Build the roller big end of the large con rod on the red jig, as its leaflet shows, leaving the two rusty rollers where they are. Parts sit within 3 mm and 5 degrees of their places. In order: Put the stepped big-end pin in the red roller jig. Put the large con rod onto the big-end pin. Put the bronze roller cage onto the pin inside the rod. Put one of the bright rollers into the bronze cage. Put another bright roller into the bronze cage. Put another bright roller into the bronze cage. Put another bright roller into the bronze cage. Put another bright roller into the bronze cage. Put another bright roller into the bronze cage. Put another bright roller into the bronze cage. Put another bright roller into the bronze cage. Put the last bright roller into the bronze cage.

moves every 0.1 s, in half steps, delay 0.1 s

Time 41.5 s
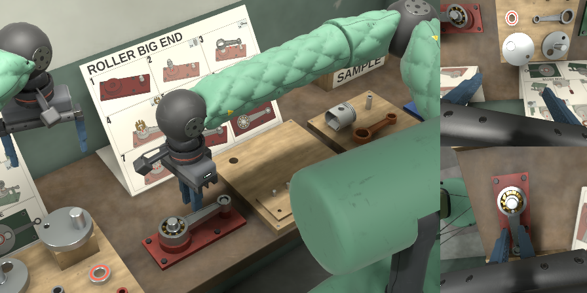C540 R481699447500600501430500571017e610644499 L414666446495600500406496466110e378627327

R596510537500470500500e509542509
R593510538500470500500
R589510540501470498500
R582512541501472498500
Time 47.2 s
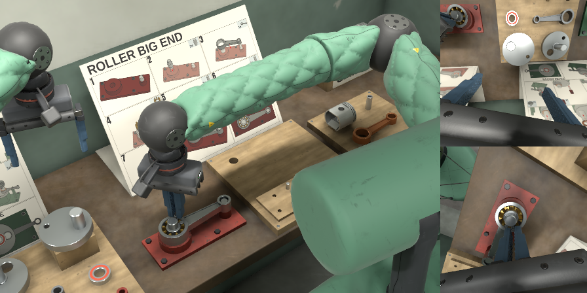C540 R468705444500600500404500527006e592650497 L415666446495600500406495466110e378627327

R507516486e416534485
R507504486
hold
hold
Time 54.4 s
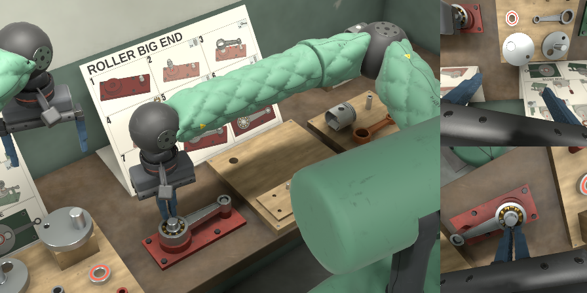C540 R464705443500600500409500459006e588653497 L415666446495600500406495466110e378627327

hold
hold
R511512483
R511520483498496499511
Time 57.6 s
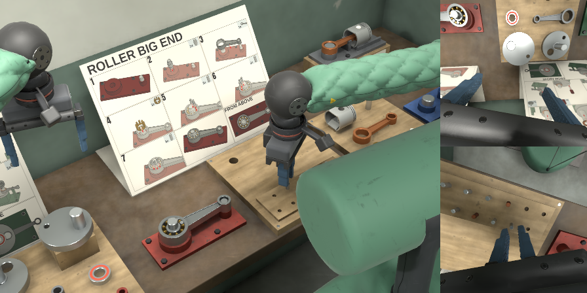C540 R523708469500600500458500409017e656666497 L415666446495600500406496466110e378628327

R504512504
R503522508
R501522507
R501512503
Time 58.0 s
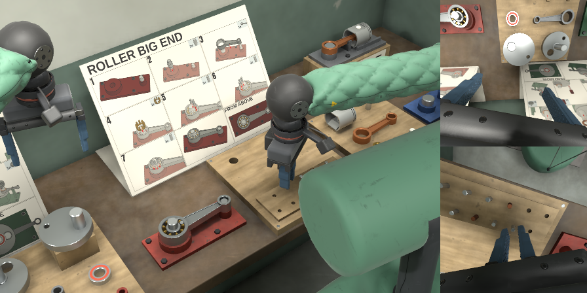C540 R524711469500600500458500409017e656668497 L415665446495600500406496466110e378628327

hold
R502500501
R502500501499500502483
hold
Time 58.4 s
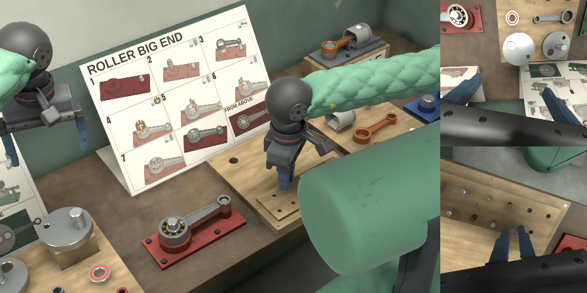C540 R524712469500600500458500409017e656668497 L415666446495600500406496466110e378628327

hold
hold
R504498502
R504488502
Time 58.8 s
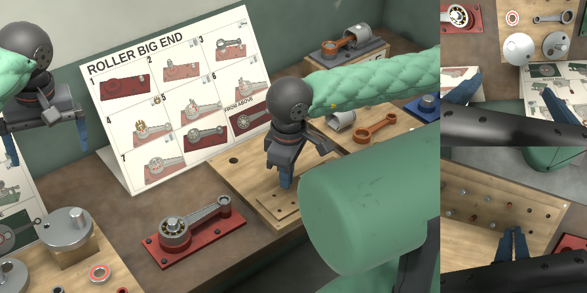C540 R524712469500600500458500409006e656669497 L415665446495600500406496466110e378628327

R500472500
R489456495
R473448487
R443456471e334474529
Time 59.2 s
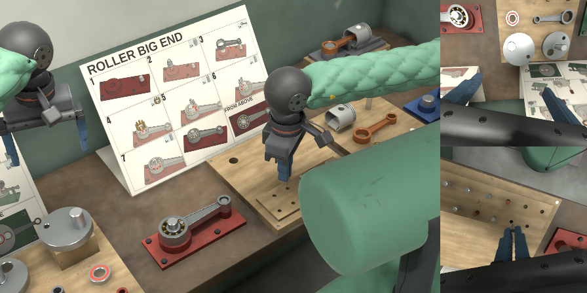C540 R521703468500600500457500410006e652664498 L415665446495600500406495466110e378628327

R417472461
R402484455
R401488453
R403488452
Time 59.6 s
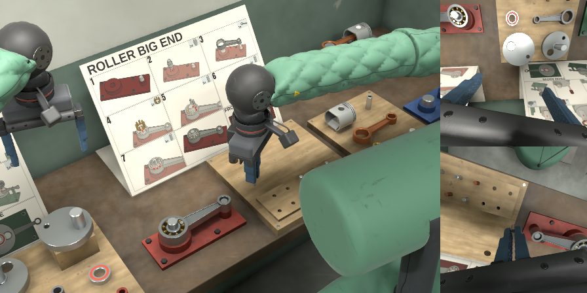C540 R500699459501600500457500410006e627658501 L414666446495600500406496466110e378628327

R405488448e307496493
R408486447
R408484443501498503500
R418488445
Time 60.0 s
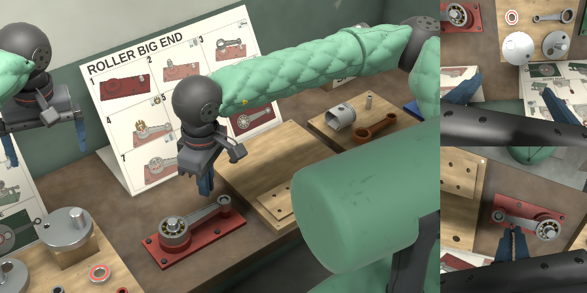C540 R480696450501600500457500410006e608654501 L414666446495600500406496466110e378627327

R426494447
R440504454500496500500
R461516462
R482520473
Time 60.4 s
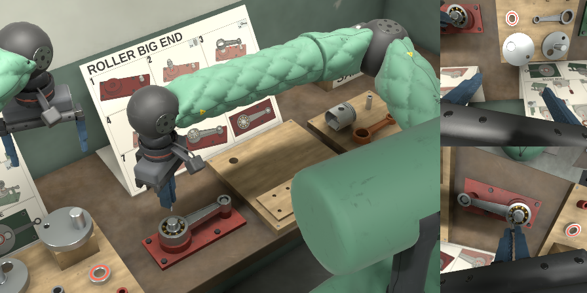C540 R463697442501600500457500410006e586652496 L415666446495600500406495466110e378627327

R499518479
R510510480
hold
hold
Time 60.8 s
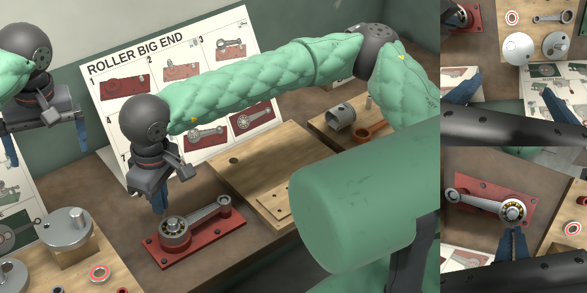C540 R461699442500600500457500410006e584653496 L415666446495600500406495466110e378627327

hold
R510512476
R511520474
R509520478
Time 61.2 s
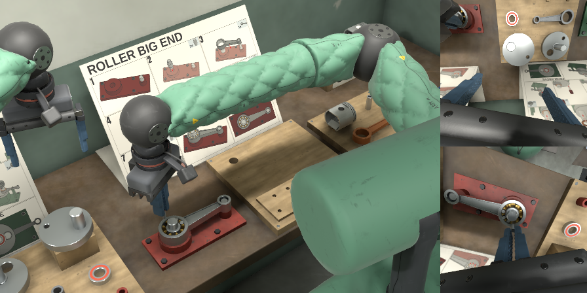C540 R462701441500600500457500410006e584654496 L415665445495600500406495466110e378627327

R507512481
R509506482
hold
hold
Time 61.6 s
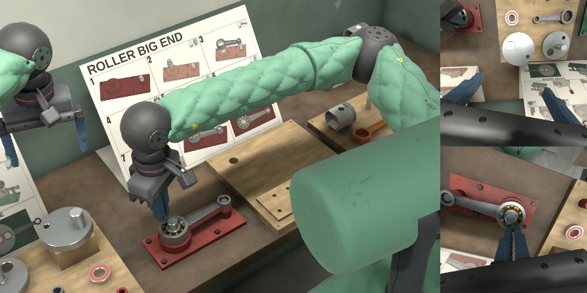C540 R461702441500600500457500410006e584655496 L414666446495600500406496466110e378627327

hold
R510504480
R510506480
R510508480
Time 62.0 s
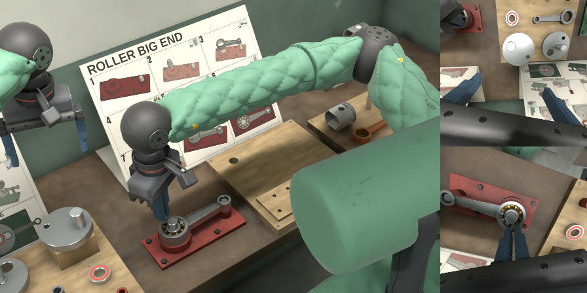C540 R461703441500600500457500410006e584655496 L415665445495600500406495466110e378627327

R509510482
R509510482
R509510482
hold
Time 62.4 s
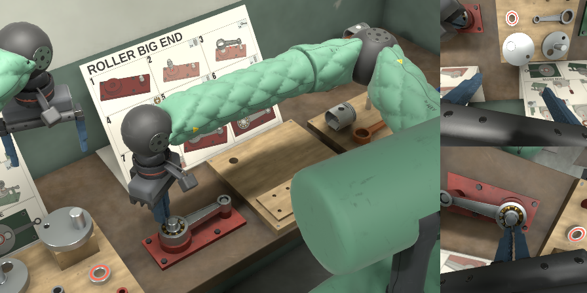C540 R461704441500600500457500410006e584656497 L415666446495600500406495466110e378627327

hold
hold
R509510482
R510518480500496500511
R510516480
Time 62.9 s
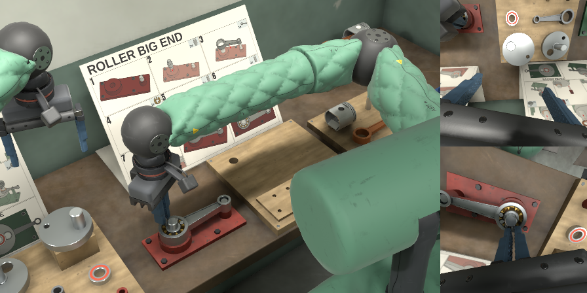C540 R461705441500600500457500410006e584656497 L415666446495600500406495466110e378627327

hold
hold
R509498482
R509484482
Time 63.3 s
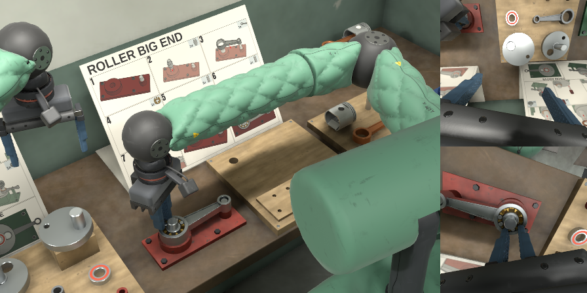C540 R461707441500600500457500410017e584657497 L414666446495600500406495466110e378627327

R513470482500494500500
R529464487500490500500
R546466498502486501500
R572482513502486501500
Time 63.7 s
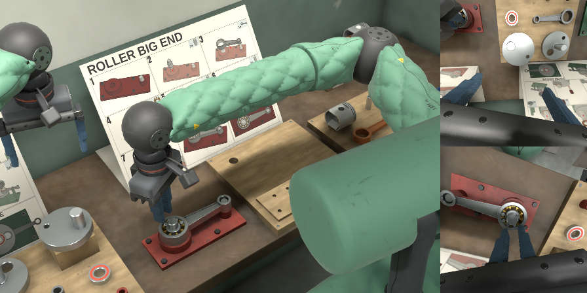C540 R463701441500600500458500409017e586655497 L414666446495600500406496466110e378627327

R593498524500486500500e510530507
R601506530498486499500
R601506530500486500500
R599508534500486500500
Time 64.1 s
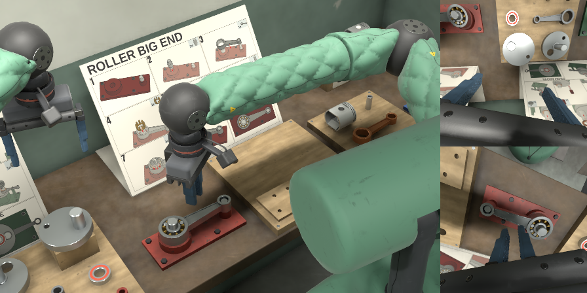C540 R482699451499600500466500406017e611656501 L415665446495600500406495466110e378627327

R597508538501488498500
R594510540501490498500
R590508543499490497500e516526504
R592506548498490499500
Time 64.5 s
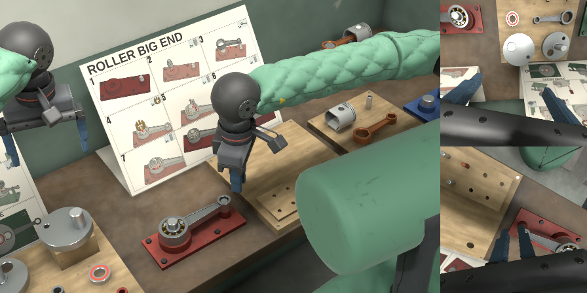C540 R504701460499600501474500403017e635661501 L415665445495600500406496466110e378627327

R590504547500490500500
R585506545500490500500
R579508539500490500500
R563516531500490500500
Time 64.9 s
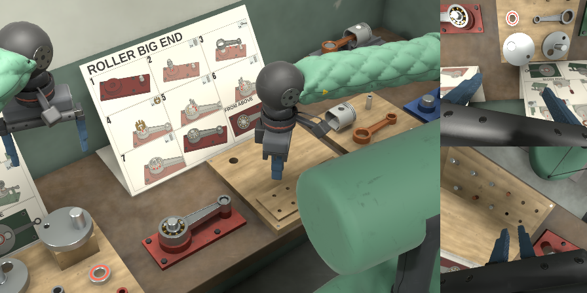C540 R521702469499600500481500402017e653664498 L415665446495600500406496466110e378627327

R540524522500490500500
R521526515
R507518508500496500500e413510526
R501510503
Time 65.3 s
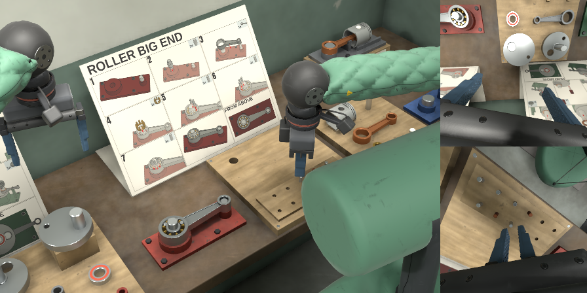C540 R531707473499600500488500401017e665669495 L415665446495600500406496466110e378628327

R502504501500498500500
hold
R504498500500500500500
R504500500
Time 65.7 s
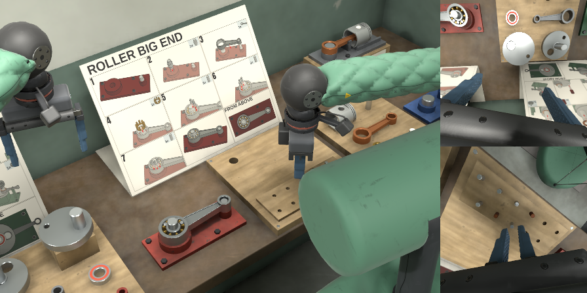C540 R531708474500600500489500401017e665668495 L414666446495600500406496466110e378628327

R505512503
R504524506
R502520505
R501512503
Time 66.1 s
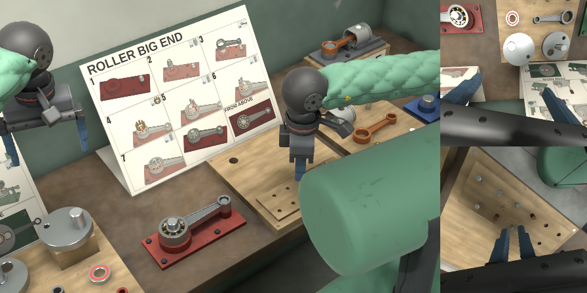C540 R531710474500600500489500401017e665670495 L415665446495600500406496466110e378628327

hold
hold
R502500501500500500483
R504500502
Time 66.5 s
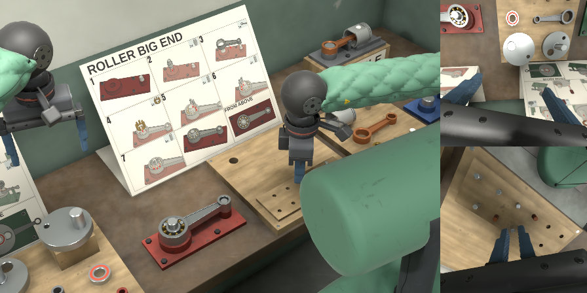C540 R531712474500600500489500401017e665670495 L415666446495600500406496466110e378628327

hold
R504500502499500502500
R504498502
R504488502
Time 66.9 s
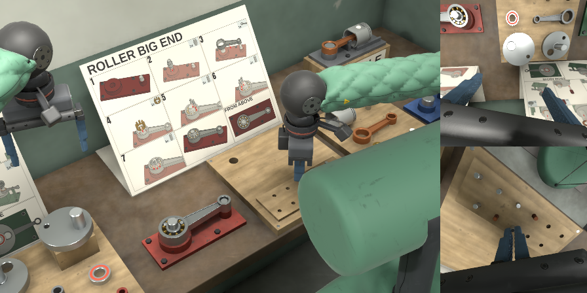C540 R531712474500600500489500401006e665671495 L415665446495600500406496466110e378628327

R500472500
R489456495500496500500
R474448485500492500500
R446460469500490500500e339476540
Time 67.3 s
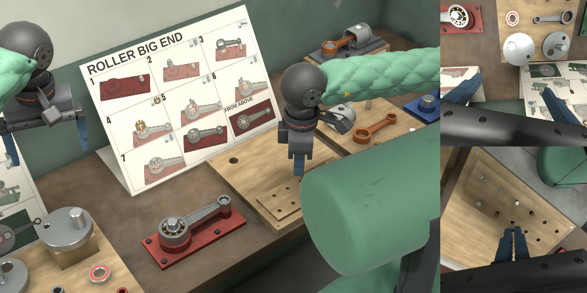C540 R529704473500600500491500400006e661666496 L415665446495600500406496466110e378628327

R421474456500490500500e309484541
R408482452499490502500e297492535
R405490448499490502500e297496526
R410492448499490502500e302498515
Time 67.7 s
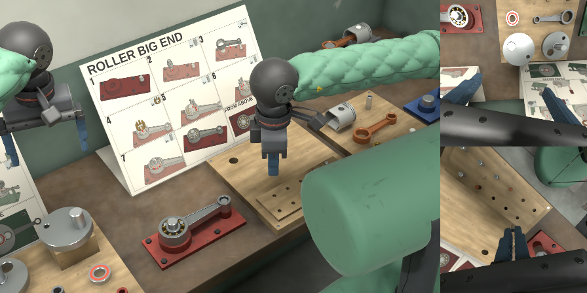C540 R514699465500600500497500400006e643662500 L415665446495600500406496466110e378628327

R411490444499490502500
R411488444499490502500
R411486442501490503500
R409488441501490503500
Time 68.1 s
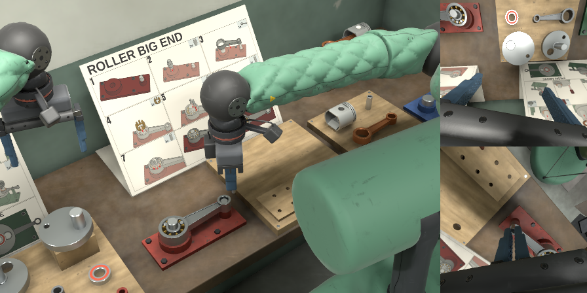C540 R492698454501600500505500400006e618658502 L414666446495600500406496466110e378627327

R409488441499490502500
R415492442499488502500e320512466
R423496444499486502500e334510461
R443504453500488500500e355522463
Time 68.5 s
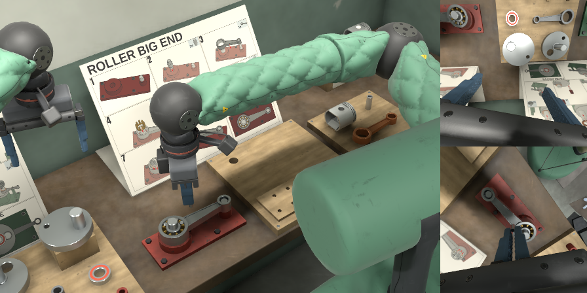C540 R470695442500600500513500401006e588653497 L415666446495600500406495466110e378627327

R463514462500488500500
R485518472501490503500
R502516479501492503500
R512510481500492500500
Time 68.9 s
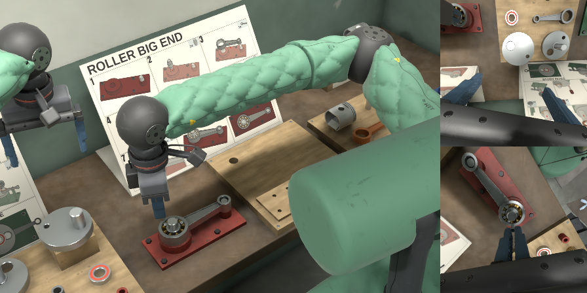C540 R460698438500600500518500402006e582655496 L414666446495600500406496466110e378627327

R513504478
hold
hold
R509514478
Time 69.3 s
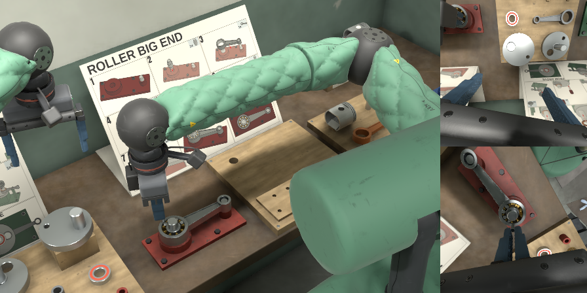C540 R461699438500600500519500402006e581655496 L415665445495600500406495466110e378627327

R509526478
R509524482
R508514484
R509510482
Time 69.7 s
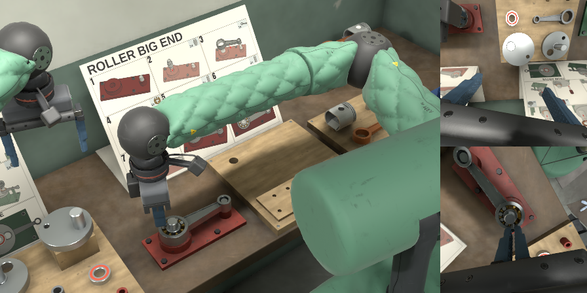C540 R461702437500600500520500402006e581657496 L414666446495600500406496466110e378627327

R510508480
R510510480
R510510480
hold
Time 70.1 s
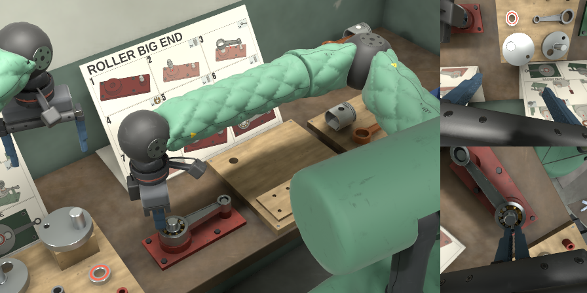C540 R461704437500600500519500402006e581658496 L415666445495600500406495466110e378627327

hold
hold
R509510482
R509518482500496500511
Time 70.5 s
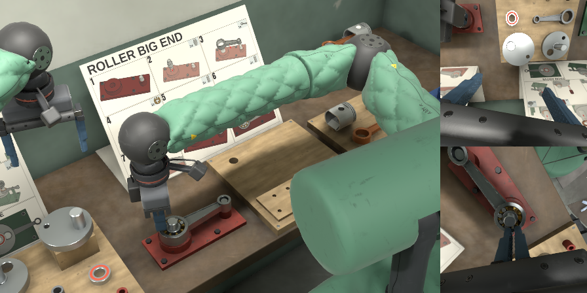C540 R461706437500600500519500402006e581659496 L415666446495600500406495466110e378627327

R511514483
hold
R509502482
R509498482
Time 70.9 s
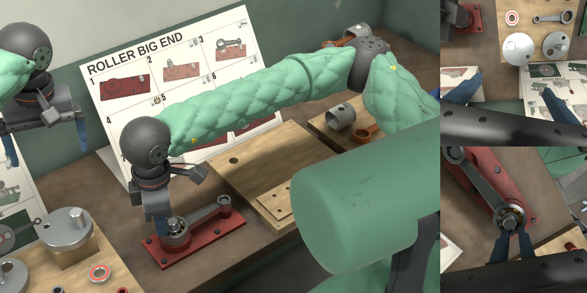C540 R461707437500600500519500402017e581660496 L415666446495600500406495466110e378627327

R510484480
R513470482502498501500
R526464488502510501500
R544466497500526500500
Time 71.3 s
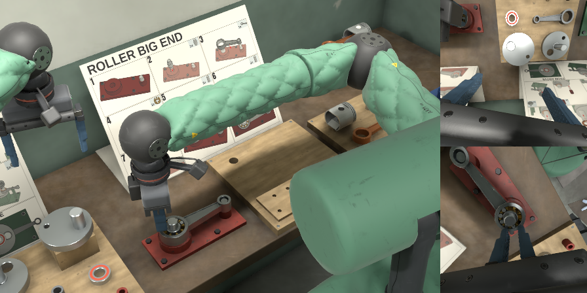C540 R462702437500600501515501401017e583656496 L414666446495600500406496466110e378627327

R573480510500544500500
R596496519500560500500
R606504526500572500500
R606506526500580500500
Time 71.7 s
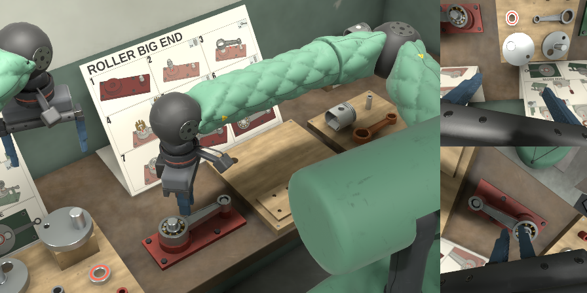C540 R479699445500600500469500405017e602655500 L415666446495600500406495466110e378627327

R603508527498584499500e524516505
R599508530498584499500e525510504
R596508532500584500500
R594508536500584500500
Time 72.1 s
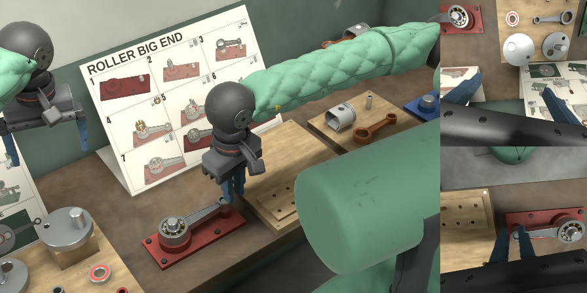C540 R499701451499600500422500438017e621653501 L415665445495600500406495466110e378627327

R592504539498584499500
R593504542498588499500e525506499
R594504540498586499500e521502497
R597504539500586500500e515508496
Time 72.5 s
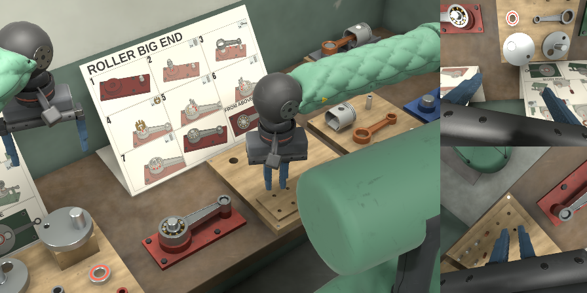C540 R522702460500600500400500508017e654652496 L415665446495600500406496466110e378627327

R591506537500586500500e507508499
R581508534500584500500e496504503
R562514529500574500500e474506512
R543524521498560499500e446512522
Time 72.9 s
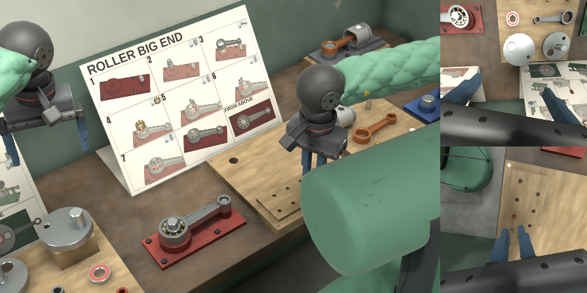C540 R540704467499600501424499565017e675653489 L415665445495600500406495466110e378628327

R521524513498542499500e423510533
R508520506500526500500
R503512504500512500500
hold
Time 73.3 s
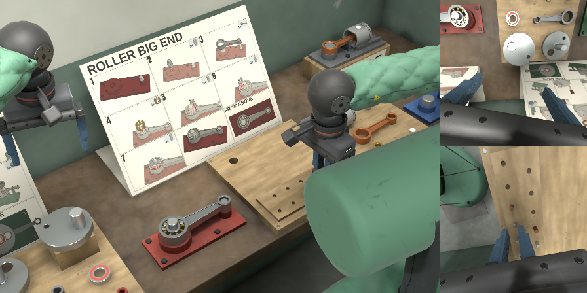C540 R542708468500600500440500580017e677655488 L415665446495600500406496466110e378628327

hold
hold
R507498499
hold
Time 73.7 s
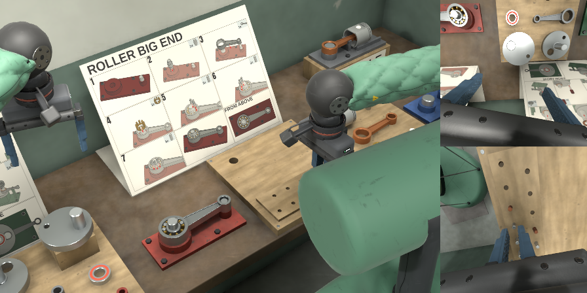C540 R542708468500600500440500580017e678655488 L415666446495600500406496466110e378628327

hold
R505502503500500500500
hold
hold
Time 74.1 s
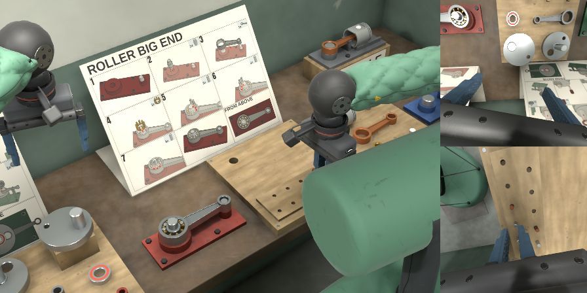C540 R543708468500600500440500580017e678655488 L415665446495600500406496466110e378628327

R501500503
hold
R503506504
R502518505
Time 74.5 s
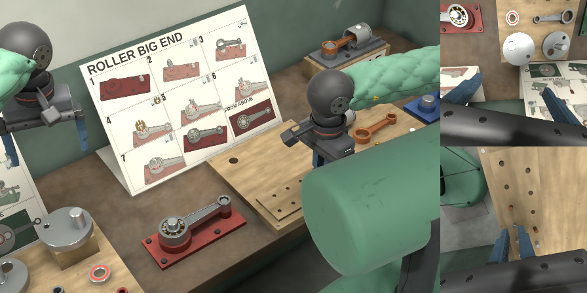C540 R542709469500600500440500580017e678655488 L415666446495600500406496466110e378628327

R501522507
R504516506
R505508503500500500483
R504504502
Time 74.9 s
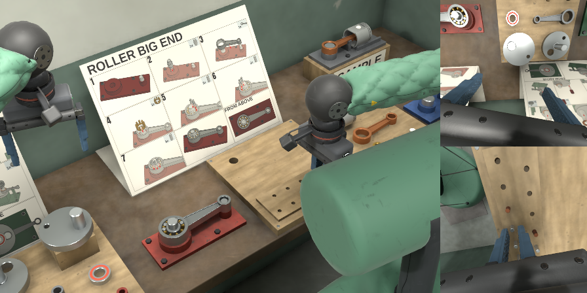C540 R542712470500600500440500580017e678657488 L415665446495600500406496466110e378628327

hold
hold
hold
hold
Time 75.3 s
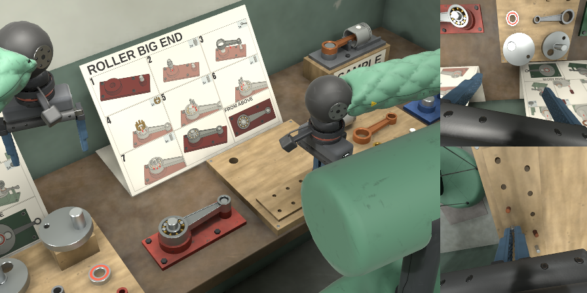C540 R542712469500600500440500580006e677657488 L415665446495600500406496466110e378628327

R504494502
R504480502
R496464498499508502500
R486452493501522503500
R464454482500540500500e358456547
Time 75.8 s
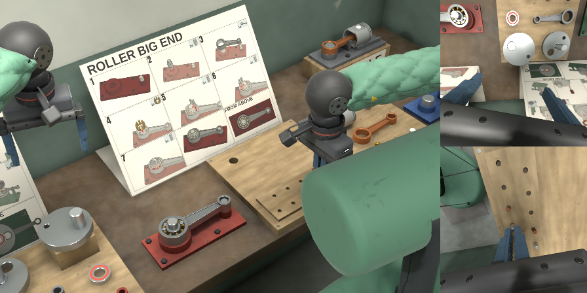C540 R541708469500600500442500582006e677655488 L415665446495600500406496466110e378628327

R435466470500556500500e323454554
R415478460500570500500e305458554
R410488457499578502500e299462545
R410490457499584502500e300462534
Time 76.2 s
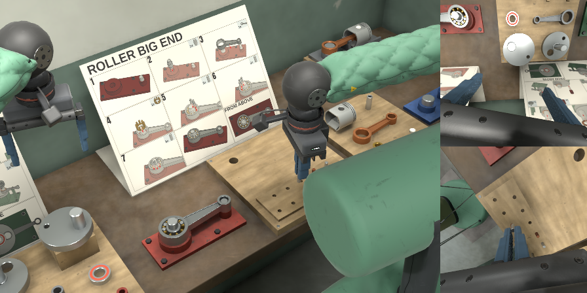C540 R525700462500600500488500599006e654642494 L415665446495600500406496466110e378628327

R411492455499586502500e300466525
R415492455499586502500e302472515
R412490452501588503500e298472506
R414488453501588503500e301474496
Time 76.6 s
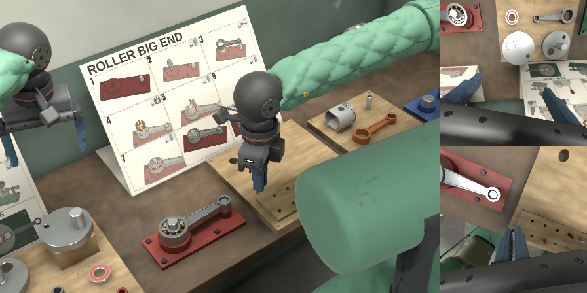C540 R507699454501600500544500590006e636633495 L414666446495600500406496466110e378627327

R413490454499586502500e302478488
R411490455499586502500
R411490455500586500500
R410492457500586500500
